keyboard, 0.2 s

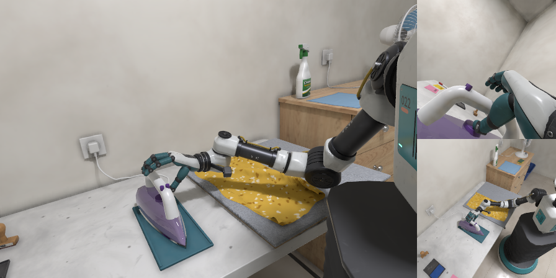R -183 347 650, -77 48 -42, -42 -88 -23, 81, tips 14 -1 123, 21 94 125, 4 94 125, -12 95 122, -27 95 107. Camera 491, -3 33 94, 100 9 0

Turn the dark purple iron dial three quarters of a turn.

> r6 s2 z7 thumb 1 3 1
